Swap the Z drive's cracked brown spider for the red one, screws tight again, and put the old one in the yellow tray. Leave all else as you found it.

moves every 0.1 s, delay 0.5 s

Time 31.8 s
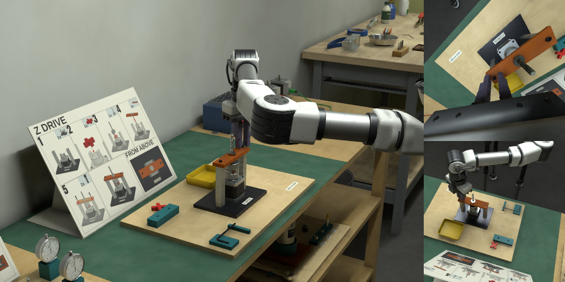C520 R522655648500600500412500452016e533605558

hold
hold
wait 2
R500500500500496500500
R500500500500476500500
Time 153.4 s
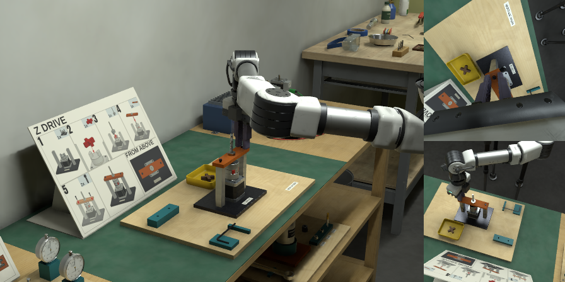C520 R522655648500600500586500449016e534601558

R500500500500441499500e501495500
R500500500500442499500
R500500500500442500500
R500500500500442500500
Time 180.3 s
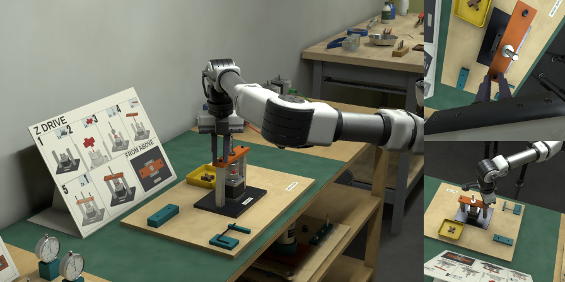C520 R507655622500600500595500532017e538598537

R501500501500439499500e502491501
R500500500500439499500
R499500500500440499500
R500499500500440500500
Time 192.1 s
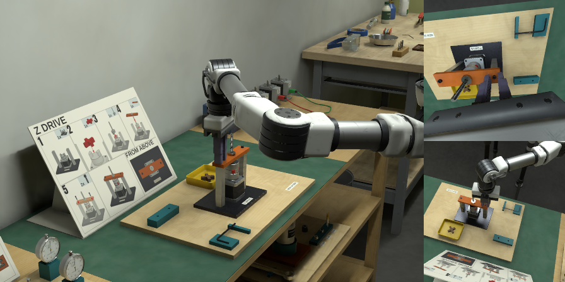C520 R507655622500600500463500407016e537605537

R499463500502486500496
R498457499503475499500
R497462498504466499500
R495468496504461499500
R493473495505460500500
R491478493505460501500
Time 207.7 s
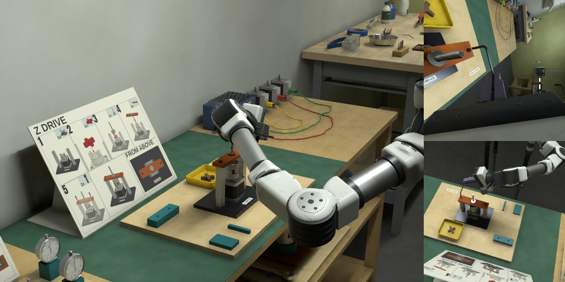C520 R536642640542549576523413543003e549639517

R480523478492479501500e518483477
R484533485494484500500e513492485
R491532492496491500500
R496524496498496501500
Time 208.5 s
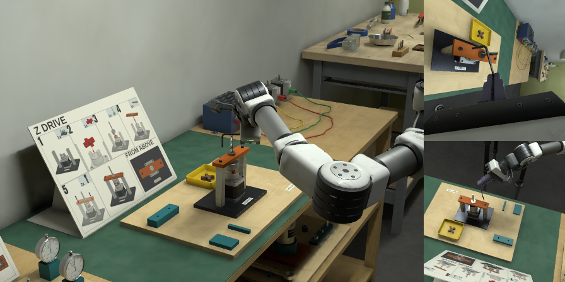C520 R524642625500566575498425566003e558619499

hold
R500503499
R500506499
R500506500
R500504500
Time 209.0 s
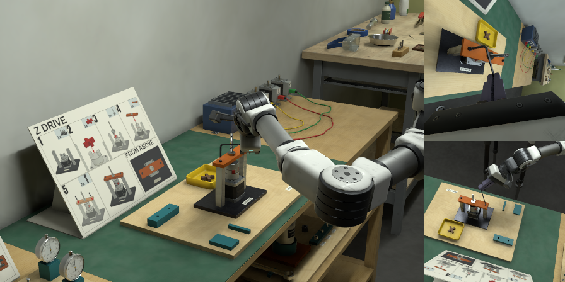C520 R523645625499566575498425566003e559620498

R500503500
R500502501
R500501502
R500501502501500499500
R500500500506500499500
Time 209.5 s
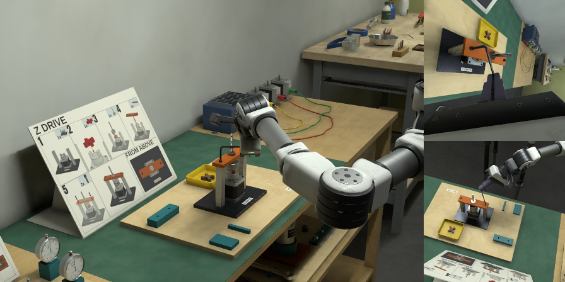C520 R523647625499566575498425566003e559621498

R500499497511500500500
R500499496514500501500
R500499496513500501500
R500500497508500500500
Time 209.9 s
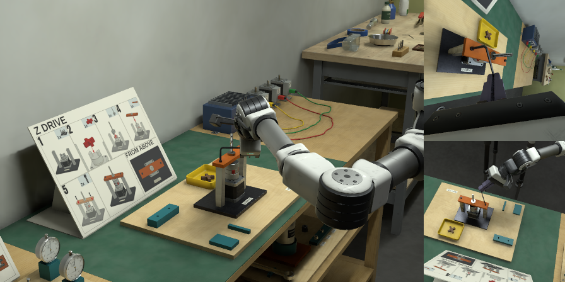C520 R523648625499566575498425566003e559621498

R500501499
R500502499
hold
hold
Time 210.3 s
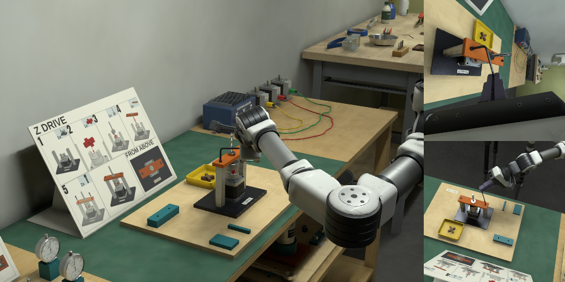C520 R523648624498552586498414552003e566635495

hold
R499501496499507500500
R499501491499514500500
R498501489500517499500
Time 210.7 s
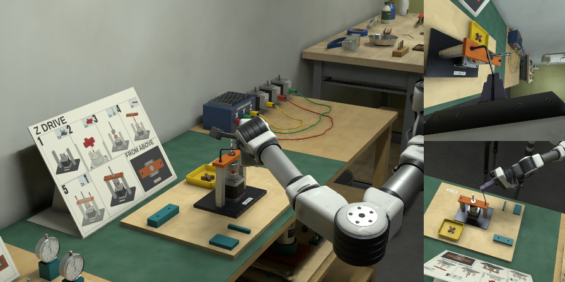C520 R524648623499549587498413549003e567637495

R498501490500517500500
R497501490499518500500
R496502489499518500500
R496502490499518501500
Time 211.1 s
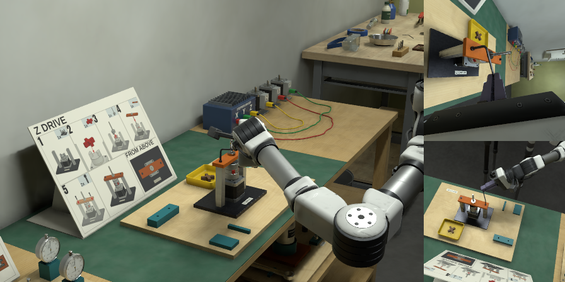C520 R524648622508550587504413549003e566639496

R495502490499517501500
R495502491499516501500
R495502492499515501500
R495502493499513501500
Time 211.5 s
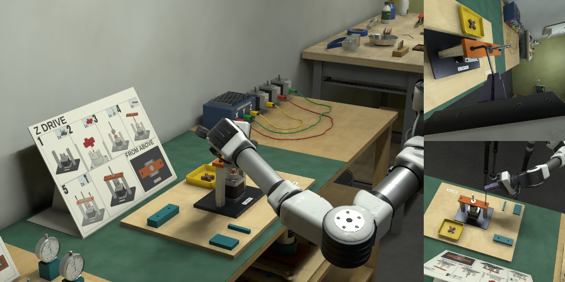C520 R523648617533548581517413545003e561642502

R495502494499510501500
R497502496499506501500
R498502498
hold
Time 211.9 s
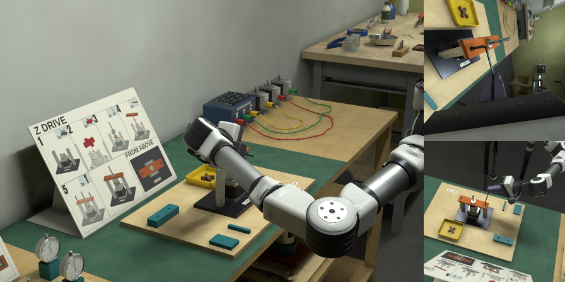C520 R522648614549549572526413541003e555640509

hold
R500502502500494500500
R502502505500488500500
R503501506500486501500
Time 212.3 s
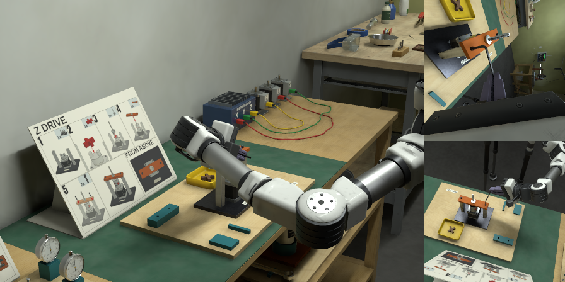C520 R521648612556549567530413539003e552638512

R502501506499489500500
R500499503499493499500
R499497501
R499494500
R500491500
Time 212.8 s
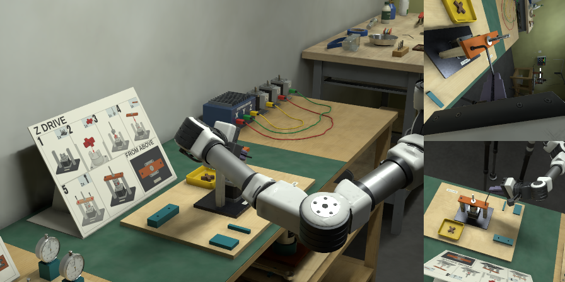C520 R522648614548549573526413541003e556640507

hold
R500498500
hold
hold
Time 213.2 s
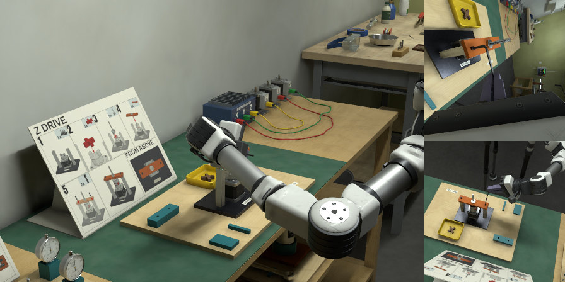C520 R522647615542550576522413544003e557639506

R501491496499499501500
R503484490497496502500
R506489483491490505500
R508499479485485506500
R507505483481481506500
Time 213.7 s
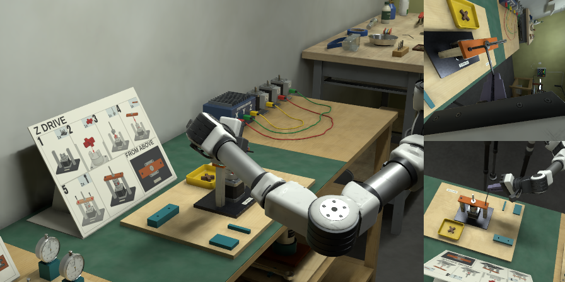C520 R522645615542550576522413544003e557639506

R505509488480480505500
R504511492479480504500
R502511495479480502500e500449500
R499512496479479500500e494449509
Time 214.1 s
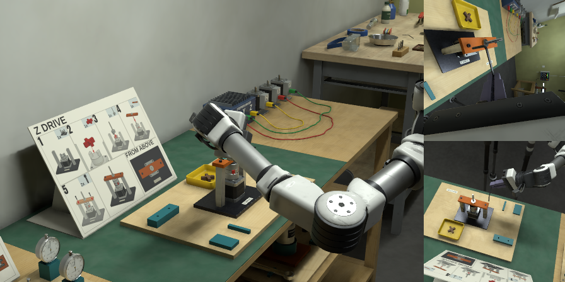C520 R523641610531559575522419554003e562630497

R498513496479479499500e489451518
R496514496479480497500e486452525
R495515496479480496500e483456532
R493515496479479494500e480465536
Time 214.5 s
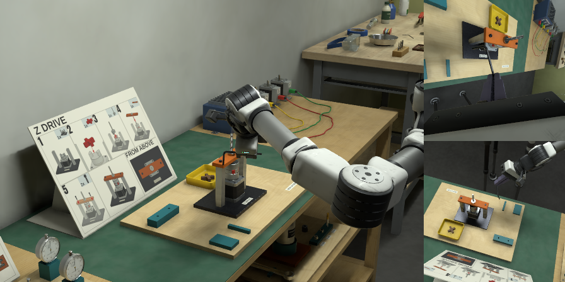C520 R526645605504583556503444583003e565609493

R491515495480479493500e477484535
R490517493481479491500e475501534
R490519492481479489500e476504534
R490520490482480488500
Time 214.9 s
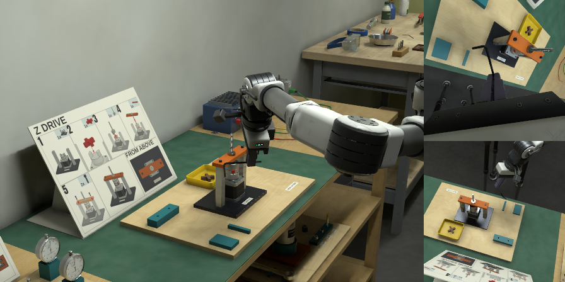C520 R524651603495595531478468592003e559589502

R490521489483480487500
R489524486485479485500
R489527485486480485500
R490531484488482486500e486521521
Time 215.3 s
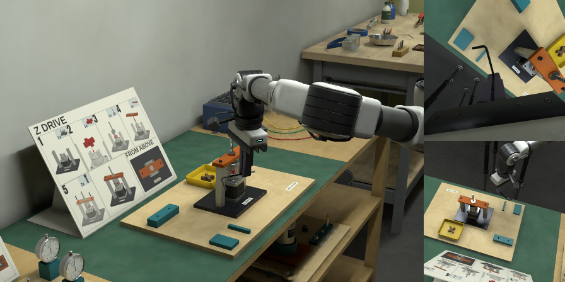C520 R521658600502600502448499586003e549586517

R492533485491485488500e489522516
R495529489495490492500e492520510
R498522494497496496500
R499512498499499499500
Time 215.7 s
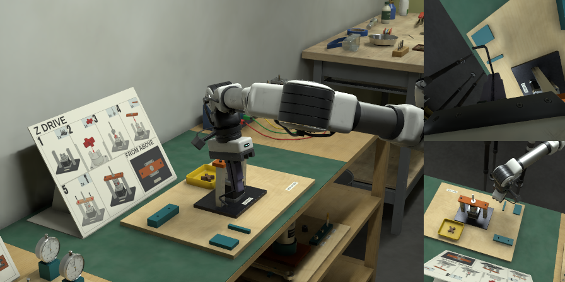C520 R516667595525595482428531562003e542591529

hold
hold
hold
R500507500
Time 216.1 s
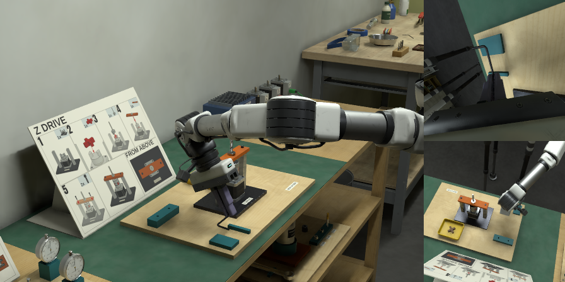C520 R513680590544587477425549544003e538599534

R500513500
R501513500
R500508500500500500510
R500504500500500500509
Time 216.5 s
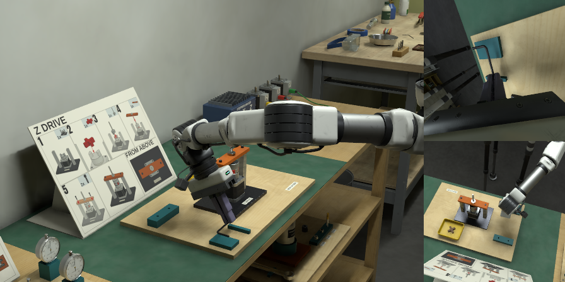C520 R513682589544587477425549543003e538600534

hold
hold
hold
hold
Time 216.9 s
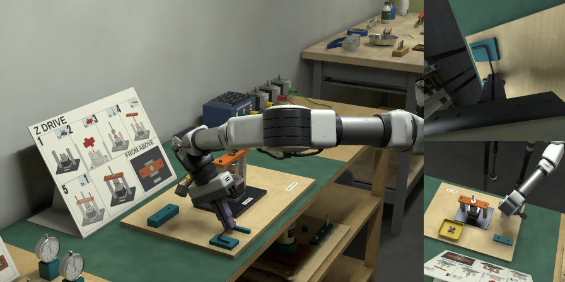C520 R513686589544587477425550543003e538602535

R499498501
R494488503
R490476505500500501540
R493468504501500503540
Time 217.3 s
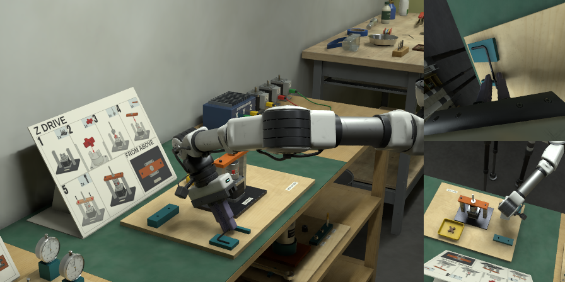C520 R513687589544587477425550543012e537603535

R499465500503500506540
R507462495506500511540
R513460491508500515537e526465460
R517460490509500517500e531477451
R518461490510500518500e533491448
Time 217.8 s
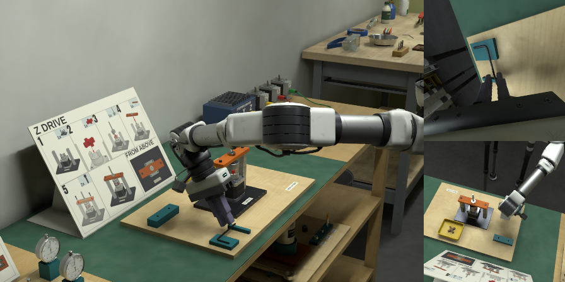C520 R510680591543587477424549543012e538598536

R517461489509500517500e534495452
R516460490508500514500e530499461
R513463493505500509500e521503473
R508470495503500505500e513500486
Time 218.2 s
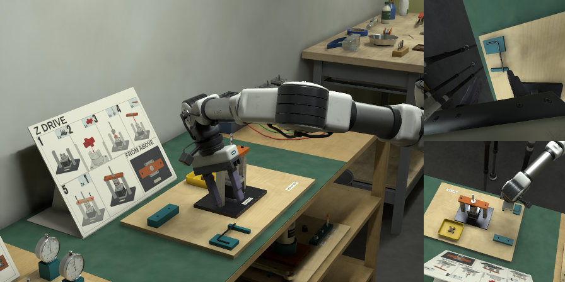C520 R514664588526595486417530547069e548585520

R503483498e506498495
hold
hold
hold
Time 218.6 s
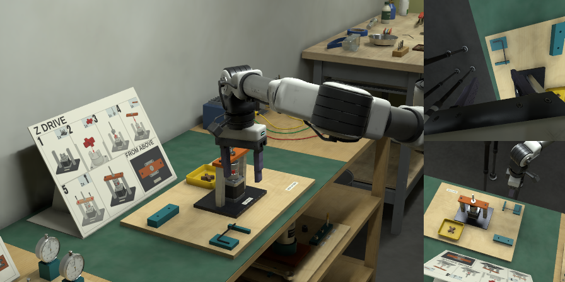C520 R521647584503600498413503549070e560584503

hold
hold
hold
hold
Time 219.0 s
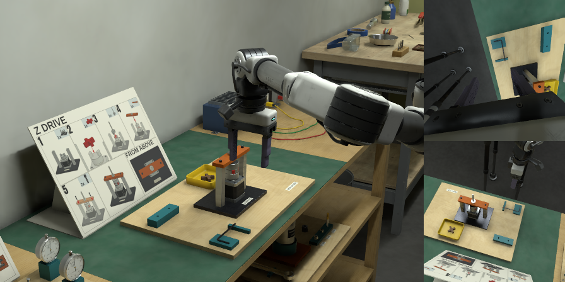C520 R523640583500600500413500549070e562584502

hold
hold
hold
hold
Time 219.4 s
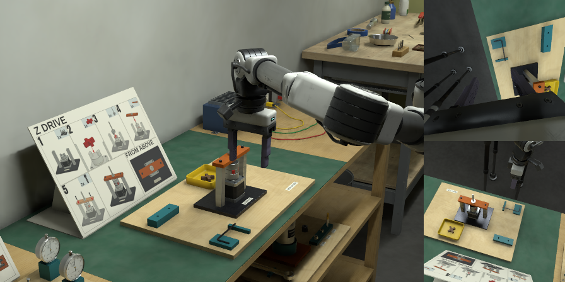C520 R522641583500600500413500549070e562584502

hold
hold
hold
hold
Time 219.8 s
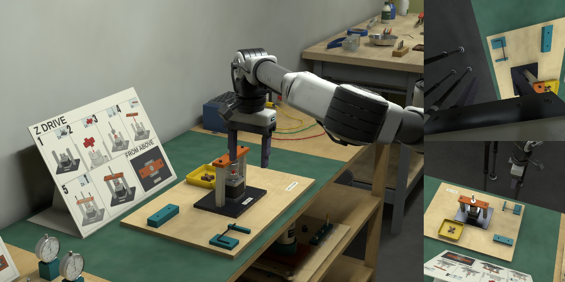C520 R522641583500600500413500549070e562584502

done
